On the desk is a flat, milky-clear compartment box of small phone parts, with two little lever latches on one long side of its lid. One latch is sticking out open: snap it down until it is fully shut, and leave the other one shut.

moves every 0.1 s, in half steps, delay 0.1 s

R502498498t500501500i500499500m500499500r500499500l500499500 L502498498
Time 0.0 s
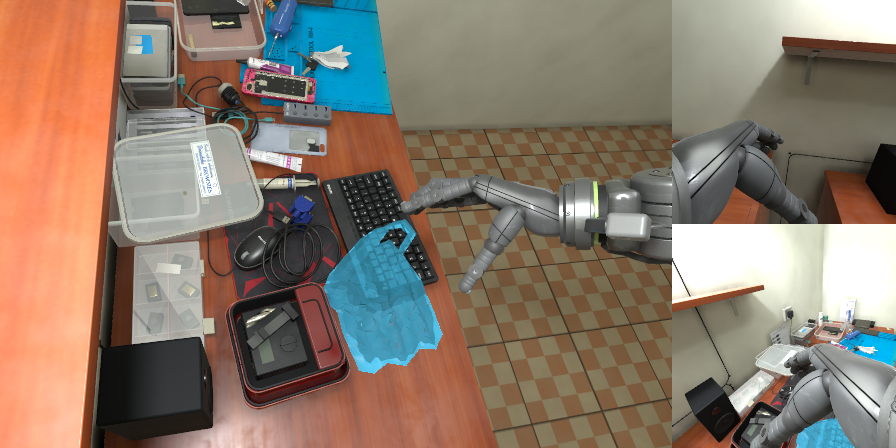C559 R543596304437568462449501586081t513490603i518589604m503590605r489590602l476588586e649587330 L534617200449566555581516556080t513510603i518411604m503411605r489410602l476412586e581568119

Rt502509501m500487500r500492501l500491504
Ri500488503m500485501r499485503l498487506
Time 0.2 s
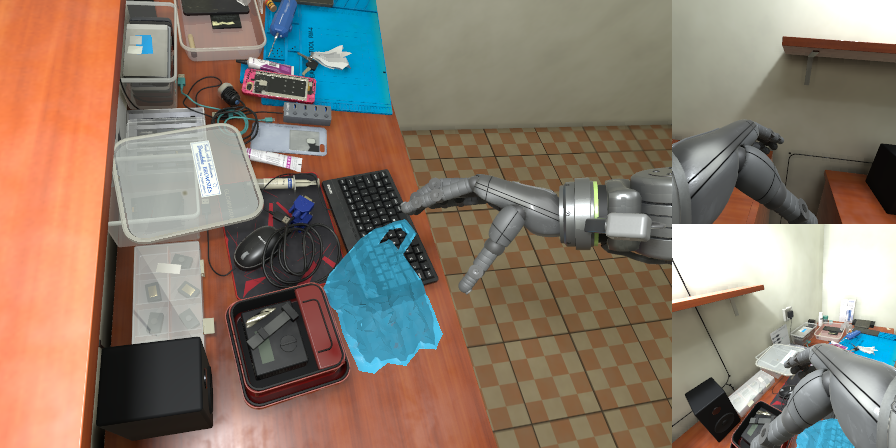C559 R543596304437568462449501586081t513491604i518588604m503589605r489589602l477587586e649587330 L534617200449566555581516556080t513510603i518411604m503410605r489410602l476412586e581568119

Ri502485503m499488502r497485502l497487505
Ri503485502m499485498r497485501l497486504
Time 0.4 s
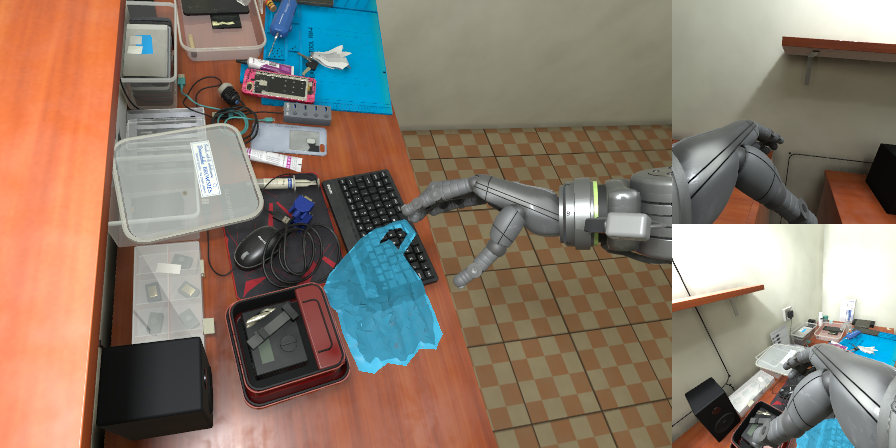C559 R543596304437568462449501586070t514498604i518582606m503577606r489579604l475578590e649587330 L534617200449566555581516556080t513510603i518411604m503410605r489410602l476412586e581568119

Ri502485501m500486498r499485500l498486503
Ri500485499m501486497r501485499l499486501
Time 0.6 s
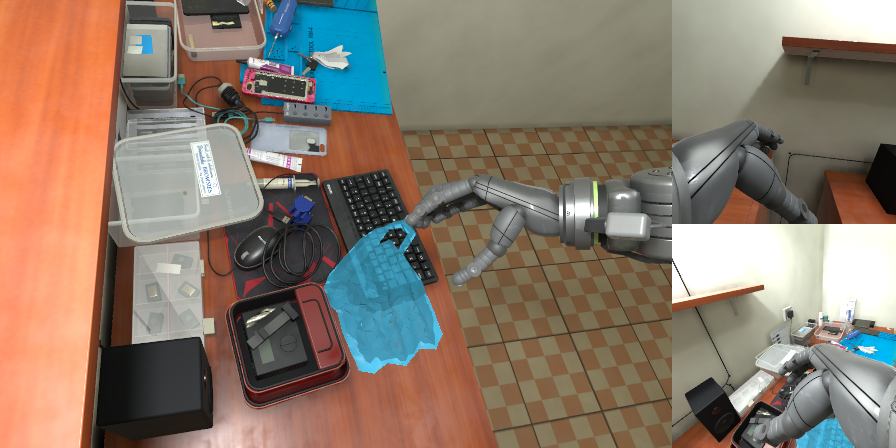C559 R543596304437568462449501586060t515499604i520572607m502569605r487570605l473570593e649587330 L534617200449566555581516556080t513510603i518411604m503410605r489410602l476412586e581568119

Ri499485499m501487496r502486498l502487500
Ri498485497m501487495r502486496l504488499
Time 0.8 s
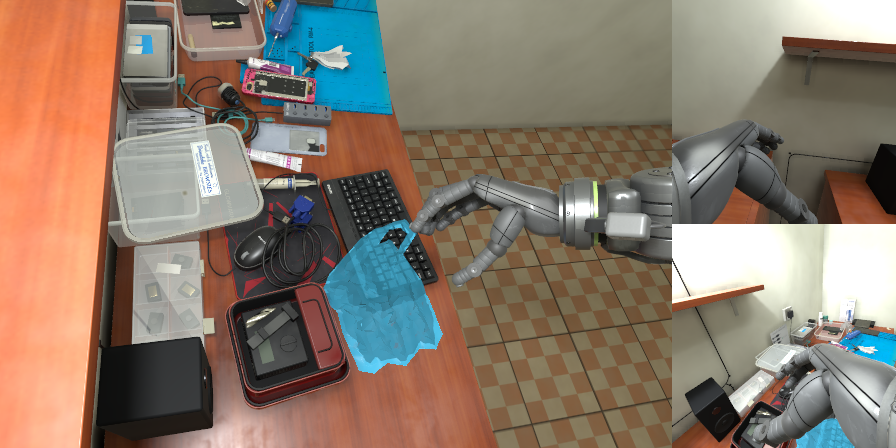C559 R543596304437568462449501586051t515499604i520562607m503561604r487561604l473560594e649587330 L534617200449566555581516556080t513510603i518411604m503410605r489410602l476412586e581568119

Ri498486496m500487494r502486496l505488498
Ri498486495m500488493r502487495l505489497
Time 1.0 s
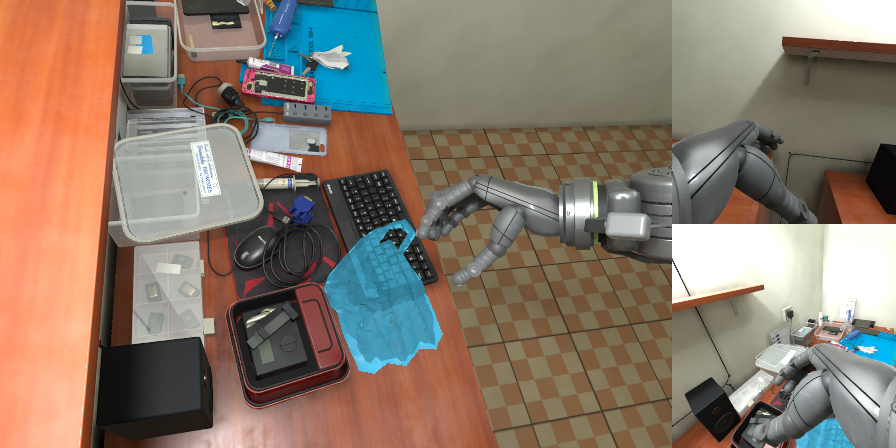C559 R543596304437568462449501586041t515499604i519553606m504552600r489552602l475553593e649587330 L534617200449566555581516556080t513510603i518411604m503411605r489410602l476412586e581568119

Ri499487494m500489493r502488494l504490497
Ri499487493m501490494r502488493l503492497
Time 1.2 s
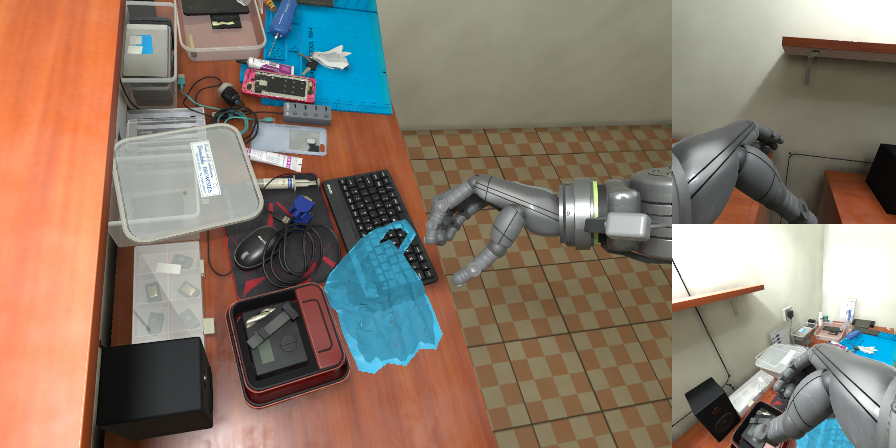C559 R543596304437568462449501586033t515499604i517544602m503544596r490544599l478546591e649587330 L534617200449566555581516556080t513510603i518411604m503411605r489410602l476412586e581568119

Ri499491494m501491495r501490493l502494497
Ri500494495m501492495r500493494
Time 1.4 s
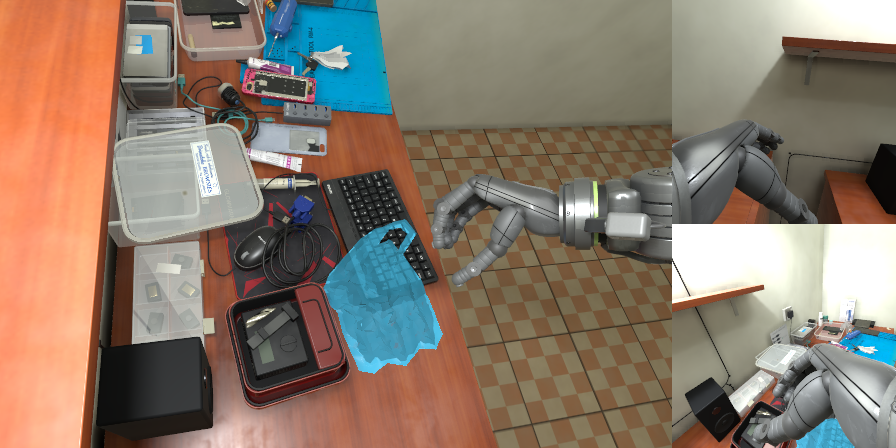C559 R543596304437568462449501586026t515499604i517536598m504538592r492535594l480541589e649587330 L534617200449566555581516556080t513510603i518411604m503410605r489410602l476412586e581568119

Ri500496496r500498496l501498498
Ri500497496m500497498r500499496l501498498
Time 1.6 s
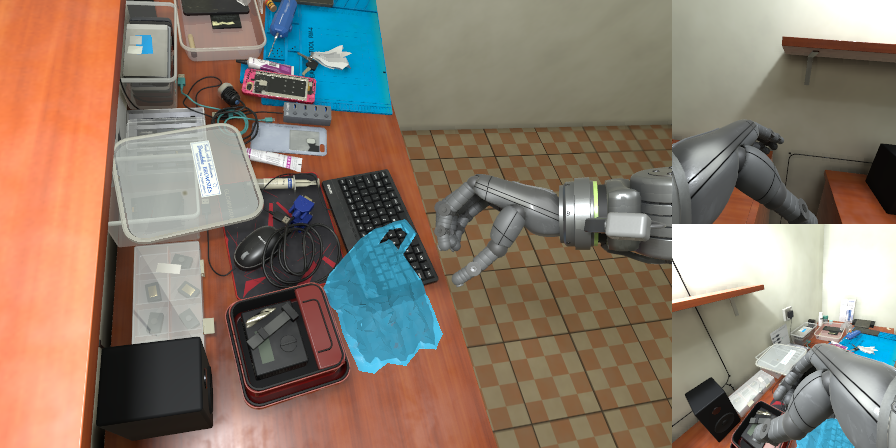C559 R543596304437568462449501586022t515499604i517533595m505534589r491531590l481538588e649587330 L534617200449566555581516556080t513510603i518411604m503411605r489410602l476412586e581568119

R504498496i500497496r500499496l501498497
R504496496
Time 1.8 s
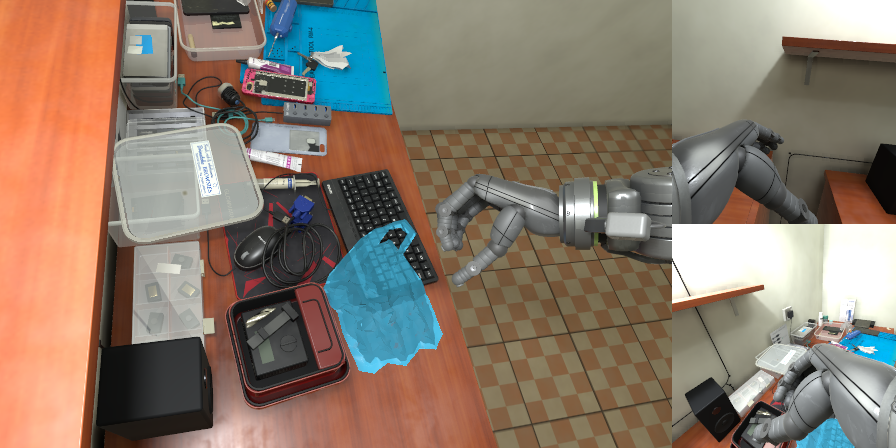C559 R543596304437568462449501586020t515499604i517531592m505532588r491531587l481537587e649587330 L534617200449566555581516556080t513510603i518411604m503411605r489410602l476412586e581568119

Rl501498497
Rl501498497
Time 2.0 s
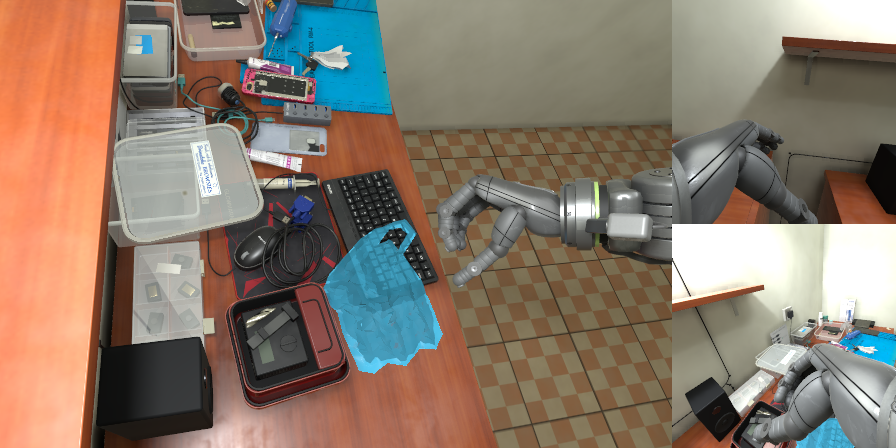C559 R543596304437568462449501586020t515499604i517529590m504532588r491530586l482536585e649587330 L534617200449566555581516556080t513510603i518411604m503411605r489410602l476412586e581568119

Rl502498497
Rl502498497
Rl501498497
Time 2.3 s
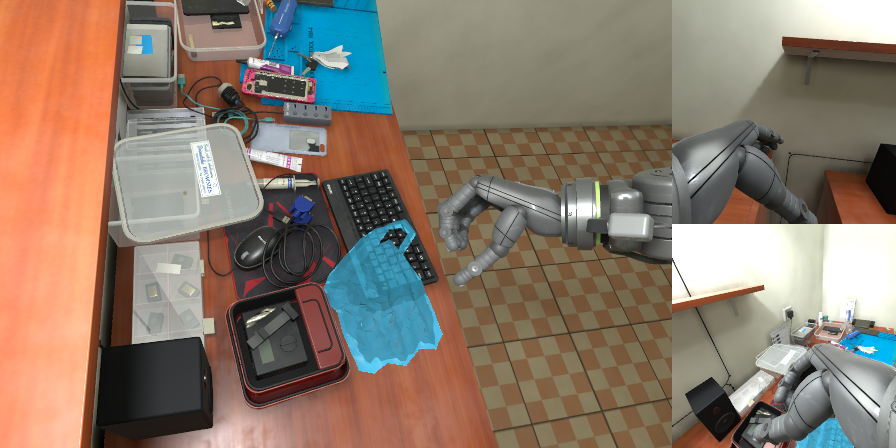C559 R543596304437568462449501586019t515499604i517529590m504532588r491530585l482535582e649587330 L534617200449566555581516556080t513510603i518411604m503411605r489410602l476412586e581568119

R498502498502498500500l501498497
R478520499512490501500
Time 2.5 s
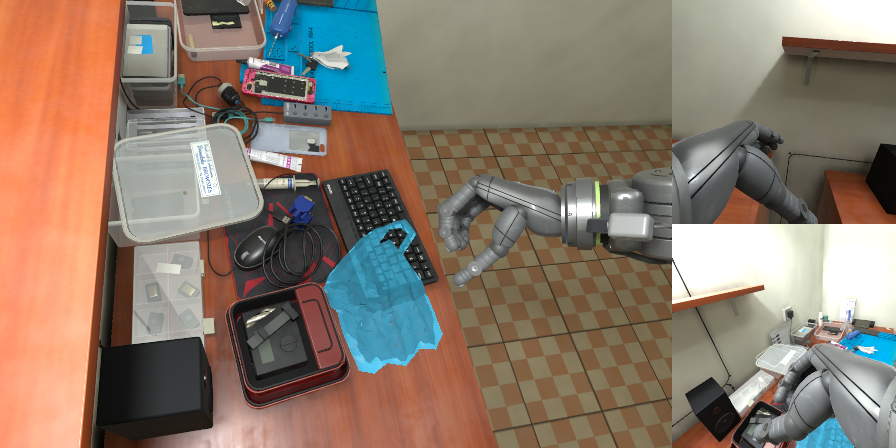C559 R543596304437568462449501586019t515499604i517529590m504532588r491530585l482533581e649587330 L534617200449566555581516556080t513510603i518411604m503410605r489410602l476412586e581568119

R456538501524480501500
R432556500532474500500
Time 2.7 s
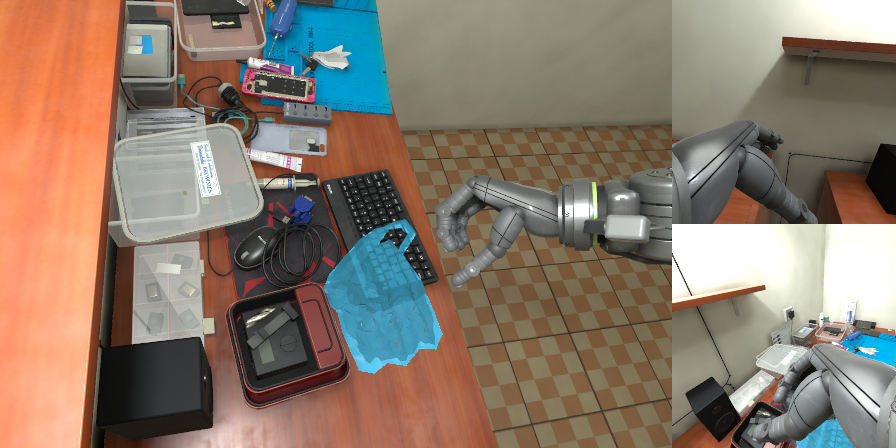C559 R542597304437568462448499585019t515499604i517529590m504532588r491530585l482532579e649587331 L534617200449566555581516556080t513510603i518411604m503411605r489410602l476412586e581568119

R418566499534472500500
R412574498534470500500 L502500498
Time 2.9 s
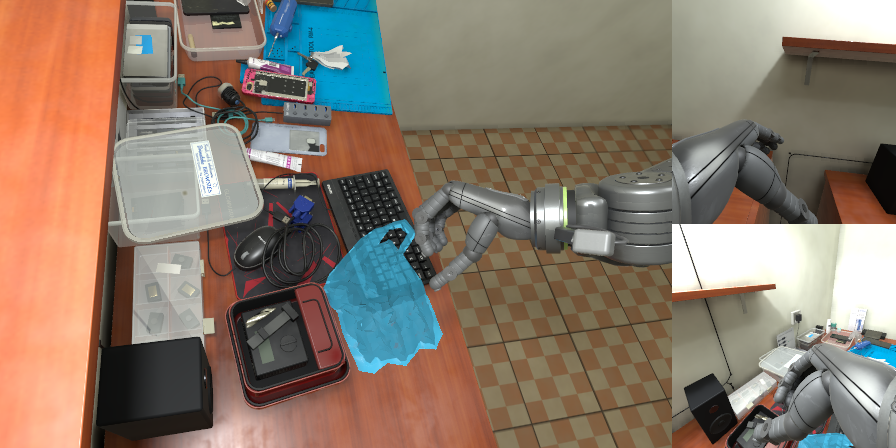C559 R536602304440572464441492581019t515499604i517529590m504532588r491530585l483532579e644587332 L534617200449566555581516556080t513510603i518411604m503411605r489410602l476412586e581568119

R410576498534470502500
R410576498534470502500
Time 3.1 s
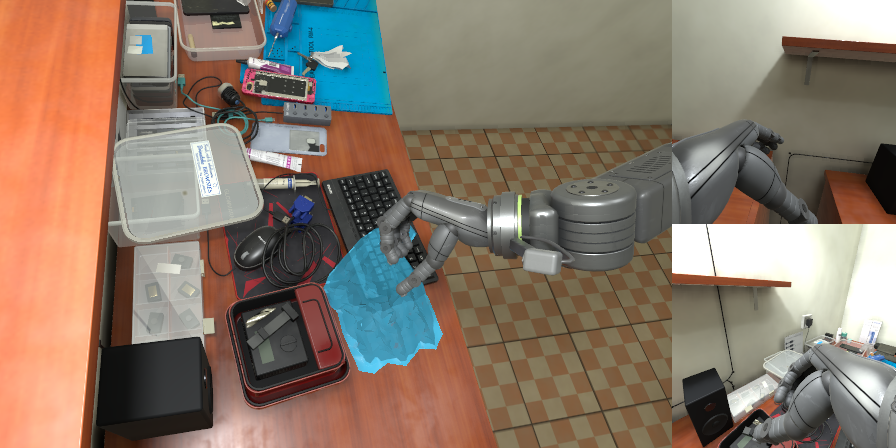C559 R529608304444575466435484574019t515499604i517529590m504532588r491530585l483532579e637587334 L534617200449566555581516556080t513510603i518411604m503410605r489410602l476412586e581568119

R410574498534470502500
R410574498536472500500
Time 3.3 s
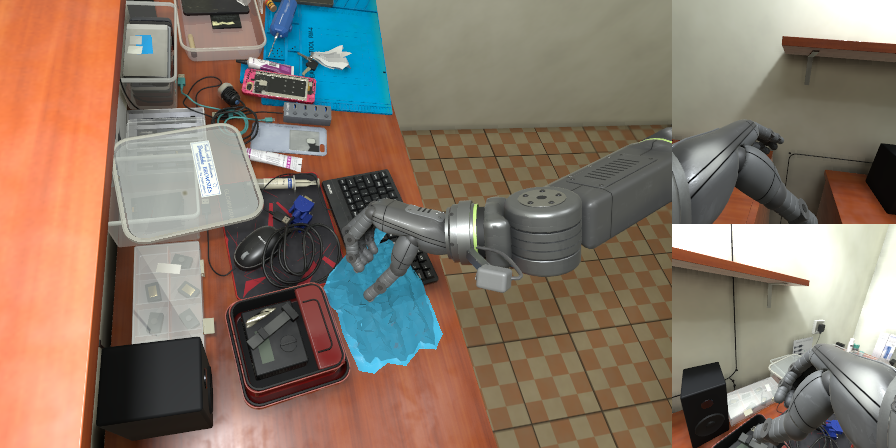C559 R521615304446578468428477566019t515499604i517529590m504532588r491530585l483532579e630589335 L534617200449566555581516556080t513510603i518411604m503411605r489410602l476412586e581568119

R408574497536472502500
R408576497536472502500
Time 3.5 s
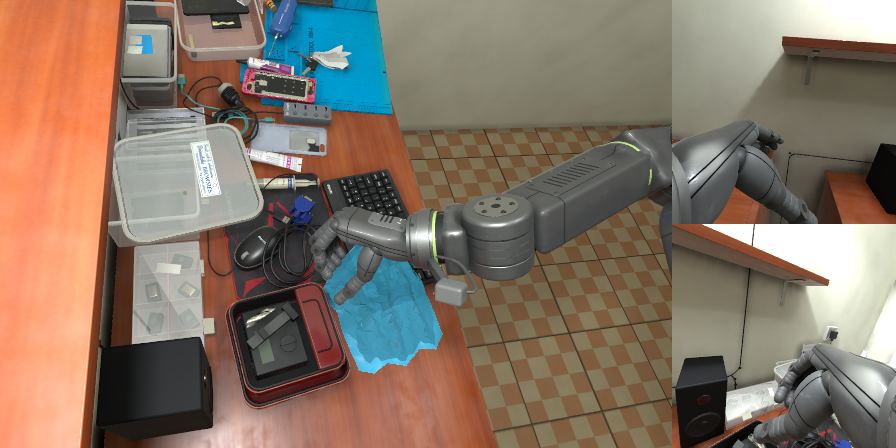C559 R513621304449581472423471557019t515499604i517529590m504532588r491530585l483532579e622591336 L534617200449566555581516556080t513510603i518411604m503410605r489410602l476412586e581568119

R408576497534470502500
R410576498534472500500
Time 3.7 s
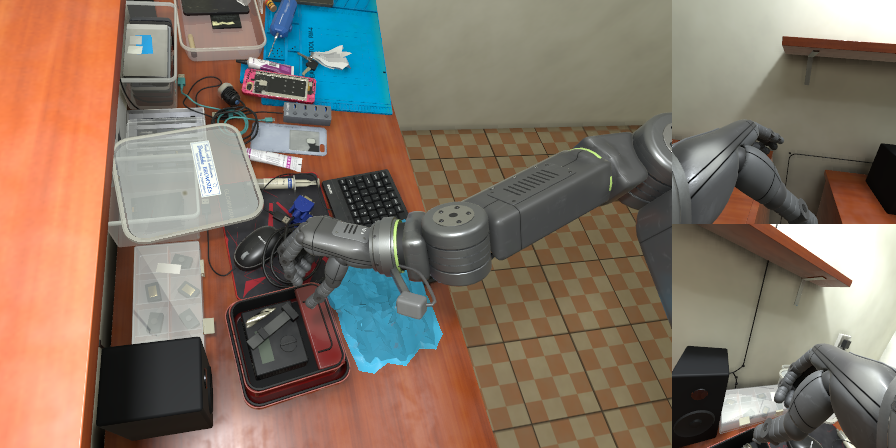C559 R505628304451584476419465546019t515499604i517529590m504532588r491530585l483532579e614594336 L534617200449566555581516556080t513510603i518411604m503411605r489410602l476412586e581568119

R410576498534472500500
R410576496536472502500
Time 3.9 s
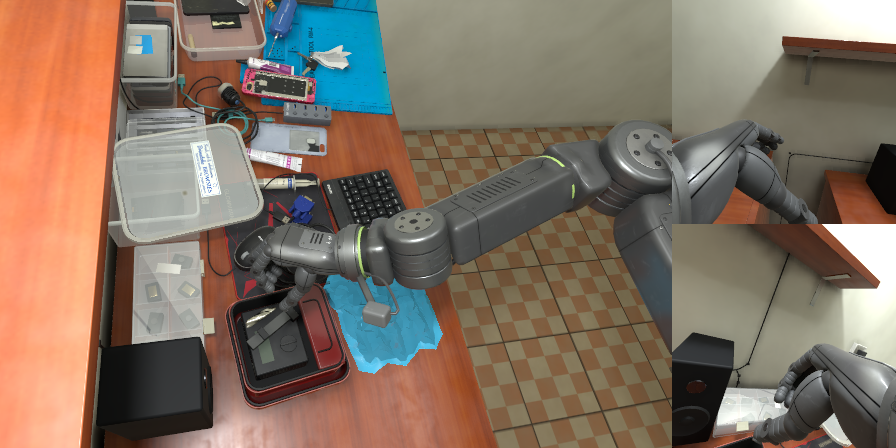C559 R497635304453586480415461535019t515499604i517529590m504532588r491530585l483532579e606598335 L534617200449566555581516556080t513510603i518411604m503411605r489410602l476412586e581568119

R412576496536470502500
R418572495536470502500
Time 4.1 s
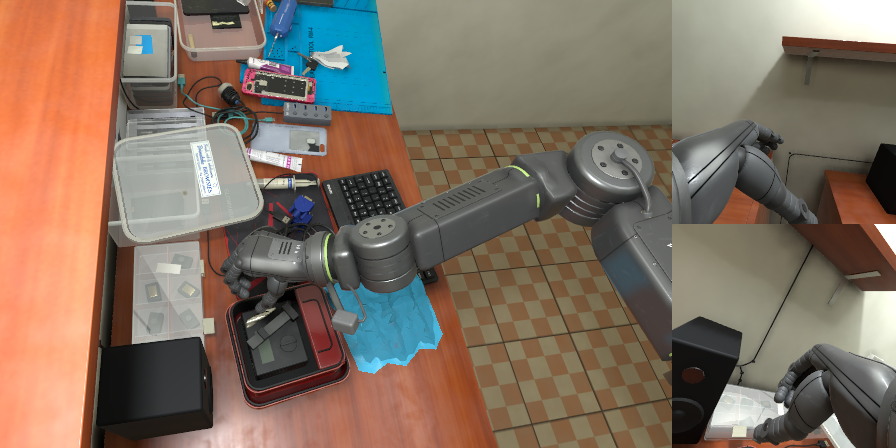C559 R489642304454588485412459524019t515499604i517529590m504532588r491530585l483532579e599603334 L534617200449566555581516556080t513510603i518411604m503411605r489410602l476412586e581568119

R426566494534472502500
R440554493528478501500
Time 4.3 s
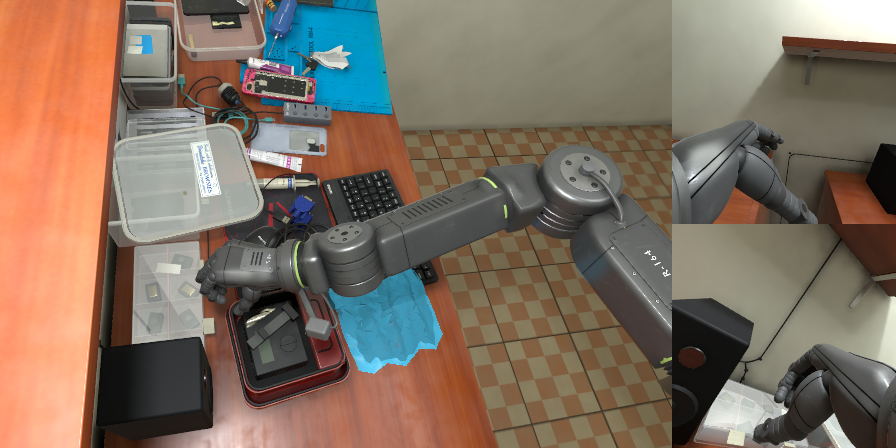C559 R481648304455589490411456511019t515499604i517529590m504532588r491530585l483532579e592607331 L534617200449566555581516556080t513510603i518411604m503411605r489410602l476412586e581568119

R454538495520484502500
R472522497
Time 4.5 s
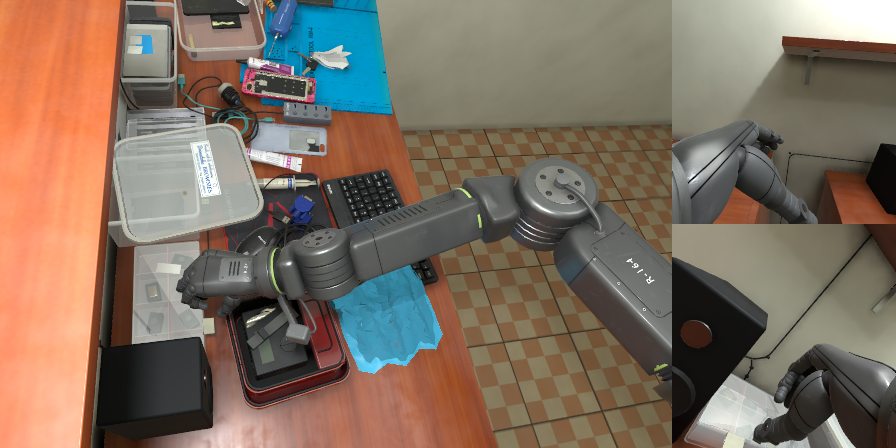C559 R476654304456590495410456501019t515499604i517529590m504532588r491530585l483532579e587611328 L534617200449566555581516556080t513510603i518411604m503411605r489410602l476412586e581568119

hold
hold
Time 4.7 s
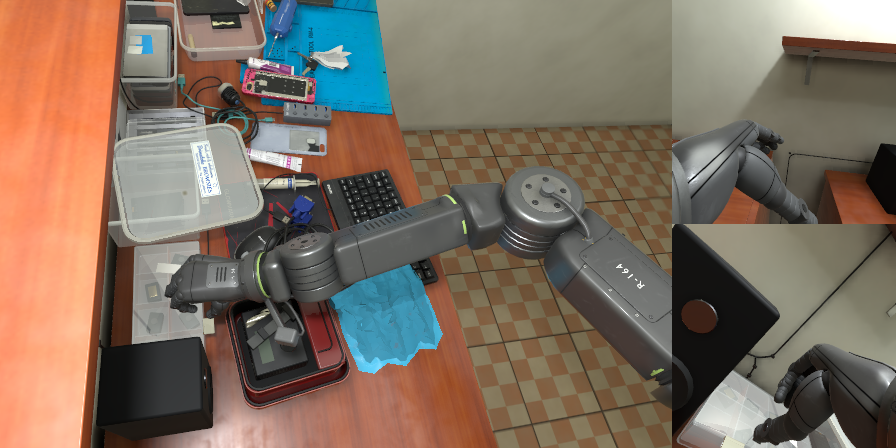C559 R473657304456590497411455495019t515499604i517529590m504532588r491530585l483532579e584612326 L534617200449566555581516556080t513510603i518411604m503410605r489410602l476412586e581568119

hold
R502500498500500498500e492494497
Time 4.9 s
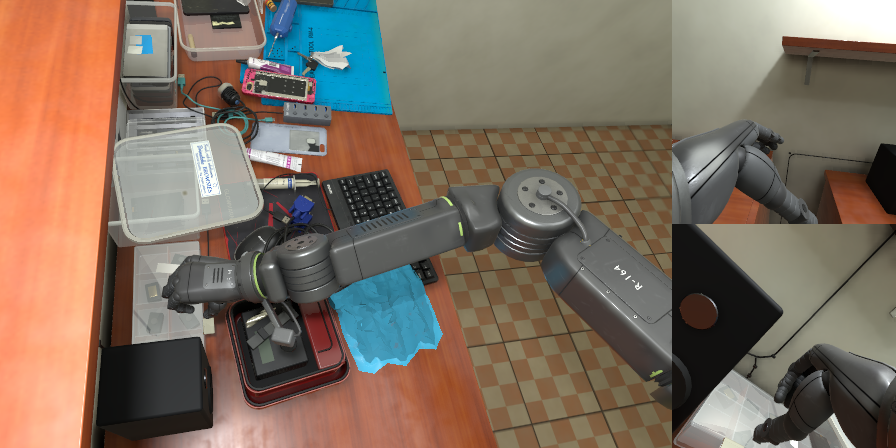C559 R472657304455589497411455495019t515499604i517529590m504532588r491530585l483532579e583613326 L534617200449566555581516556080t513510603i518411604m503410605r489410602l476412586e581568119

R501520494502500484500
R499540490501500470500
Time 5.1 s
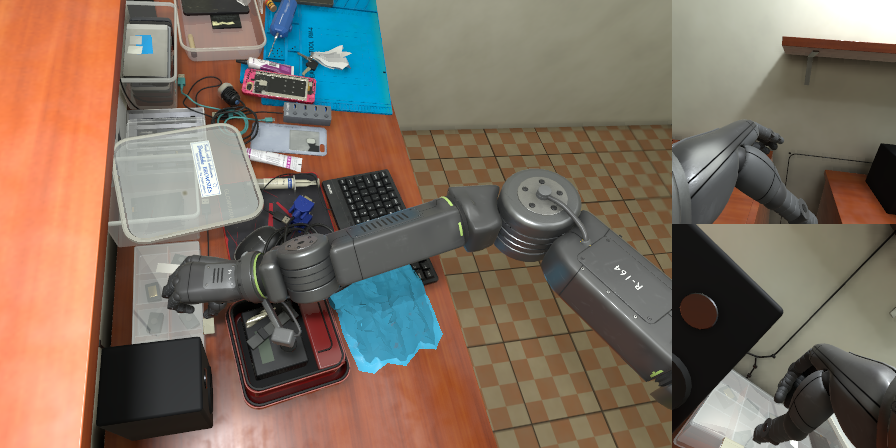C559 R472657304456590497411455495019t515499604i517529590m504532588r491530585l483532579e583612326 L534617200449566555581516556080t513510603i518411604m503411605r489410602l476412586e581568119

R497556490503500460500
R495558493503500458500
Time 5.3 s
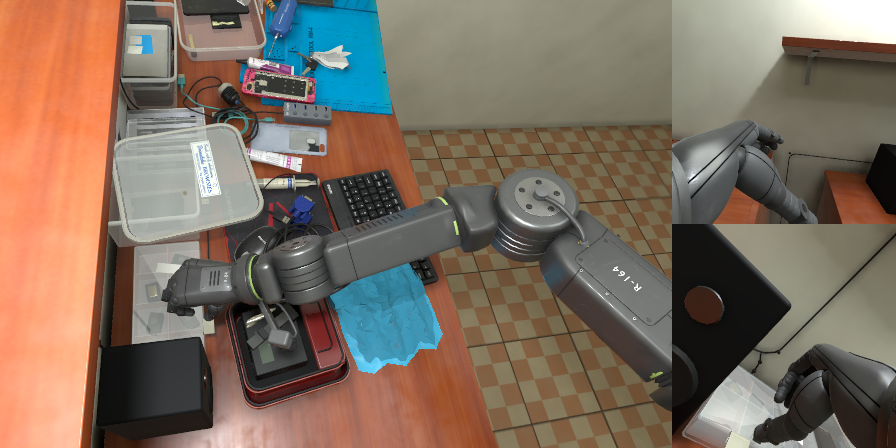C559 R472660303462593498408462495019t515499604i517529590m504532588r491530585l483532579e581612324 L534617200449566555581516556080t513510603i518411604m503410605r489410602l476412586e581568119

R496550496501500470500
R500540496
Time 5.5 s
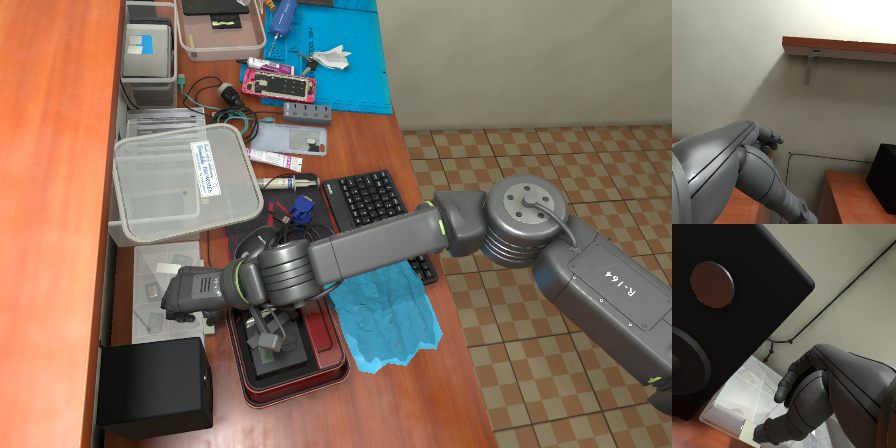C559 R472666303474597499404474495019t515499604i517529590m504532588r491530585l483532579e577612322 L534617200449566555581516556080t513510603i518411604m503410605r489410602l476412586e581568119

R506534499t497501500
R508532499t493501500
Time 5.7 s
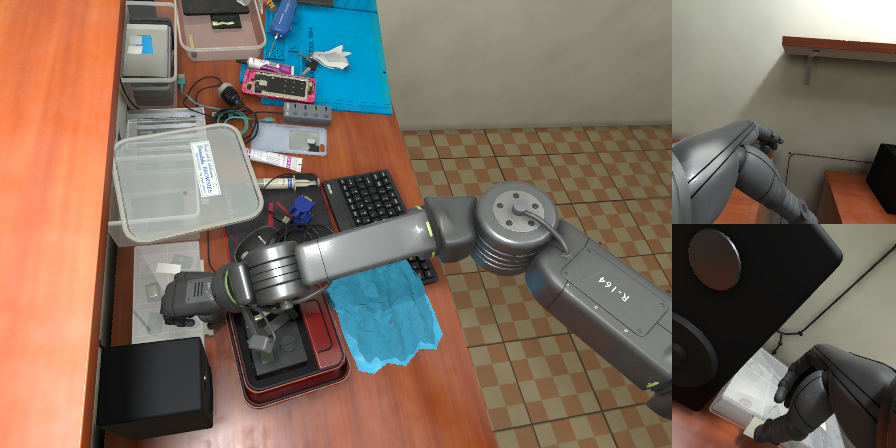C559 R472670303481598499402481495020t514498604i517529590m504532588r491530585l483532579e574613320 L534617199449566555581516556080t513510603i518411604m503411605r489410602l476412586e581568119

R506530501t493503500
R504530500t493506500
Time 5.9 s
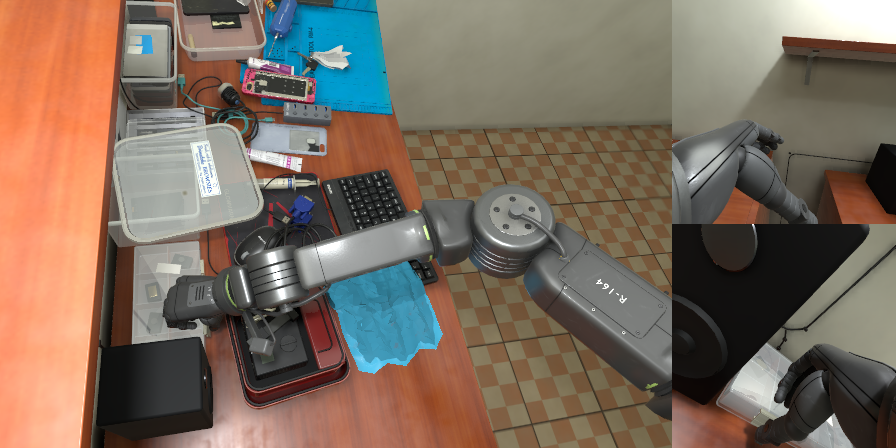C559 R472673302481598499402481495020t512498604i517529590m504532588r491530585l483532579e574614319 L534617200449566555581516556080t513510603i518411604m503410605r489410602l476412586e581568119

R504526500t495508500i499503503
Rt497509501i500505506
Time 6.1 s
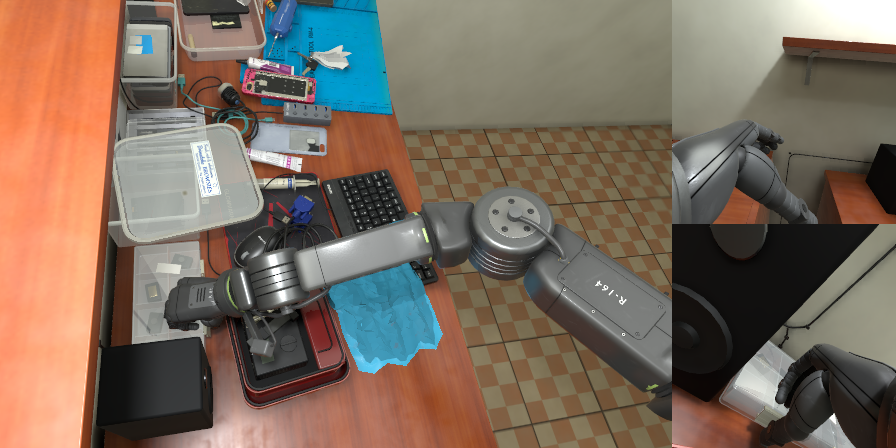C559 R472674302480598499402480495018t507500604i517527587m504532587r491530585l483532579e574614319 L534617199449566555581516556080t513510603i518411604m503410605r489410602l476412586e581568119

R504524500t499511501i500506506m500500503
Rt502511502i501507507m500499503
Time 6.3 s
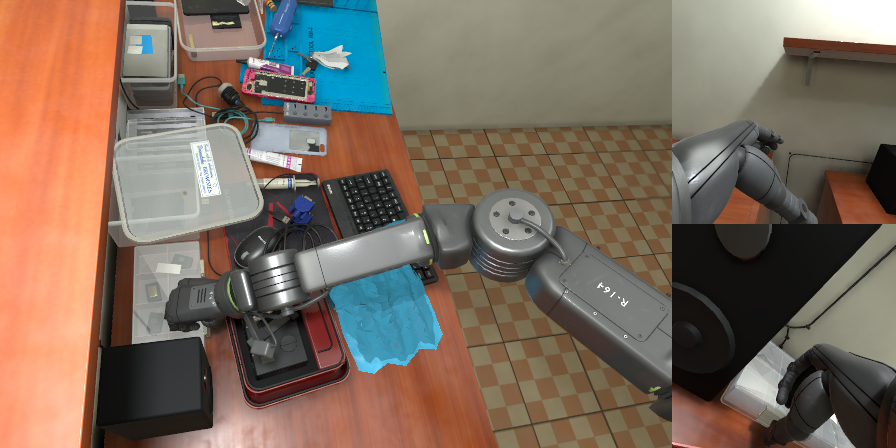C559 R472674302480598499402480495016t506501604i516527586m505532587r491530585l483532579e574615319 L534617199449566555581516556080t513510603i518411604m503410605r489410602l476412586e581568119

Rt503509502i501508508
Rt504506502i502509508m500498503
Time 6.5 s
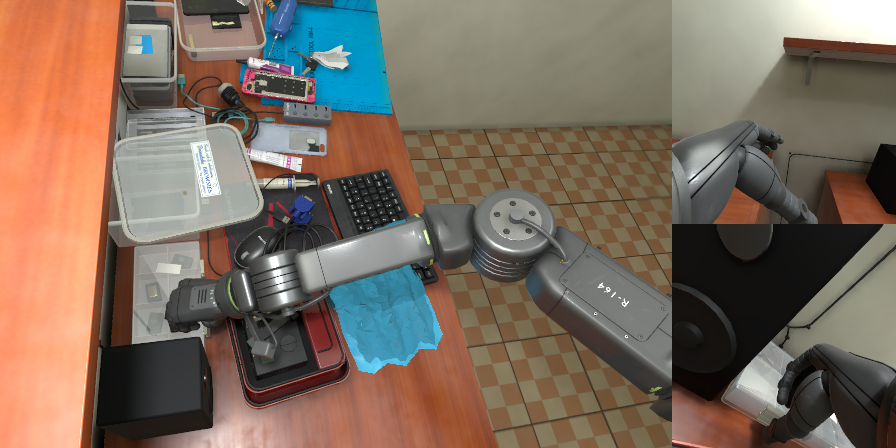C559 R473674302480598499402480495015t505503605i515528587m505532587r491530585l483532579e574615319 L534617199449566555581516556080t513510603i518411604m503410605r489410602l476412586e581568119

hold
Rt503500499i501502504m500502503
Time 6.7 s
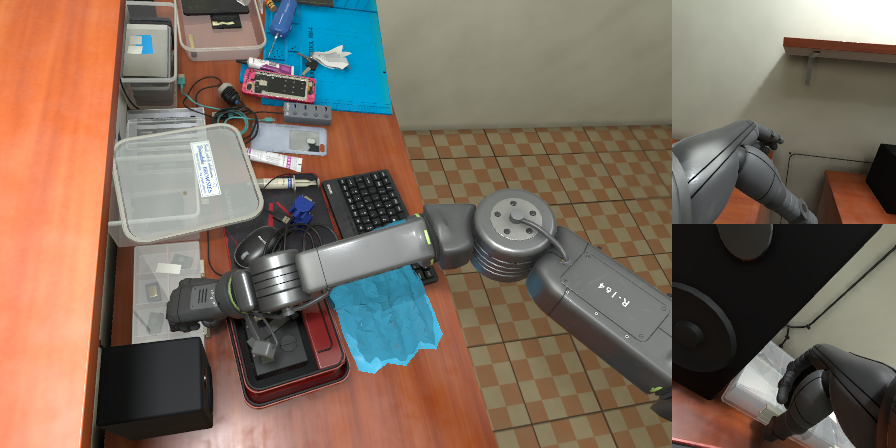C559 R473674302481598499402481495014t507503605i516528587m505530587r491530585l483532579e574615319 L534617199449566555581516556080t513510603i518411604m503411605r489410602l476412586e581568119

Rt503502499m500505504
Rm500507506
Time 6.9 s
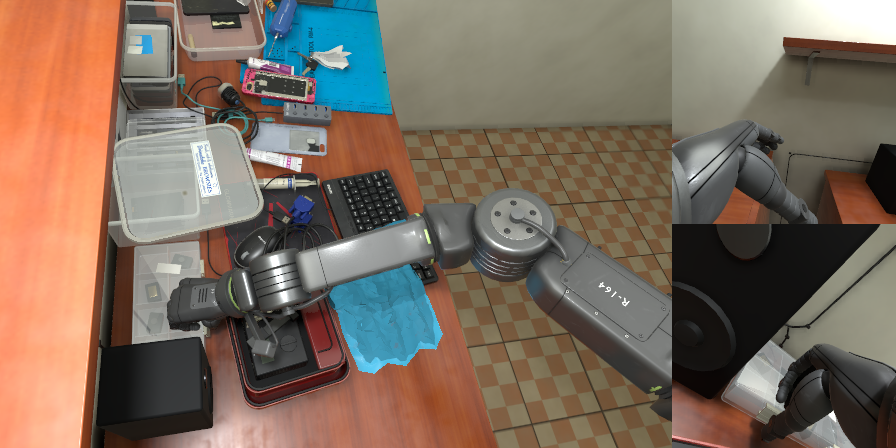C559 R473674302481598499402481495014t507502606i517528587m505529587r491530585l483532579e574615319 L534617199449566555581516556080t513510603i518411604m503410605r489410602l476412586e581568119

Rt502502500i499502504m499509508
Rt502502500i499503505m498510509
